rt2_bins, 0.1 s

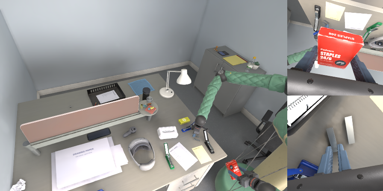R 680 -172 15, 0 0 -100, 24 97 0, 12. L 550 261 266, 37 -77 -53, 90 43 0, 70. Base. Camera 1188 807 1345, -1 -74 -68, -100 -5 7

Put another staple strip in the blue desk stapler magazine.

0 128 128 131 128 128 128 233 128 128 128 128 128 128 105 128 128 128
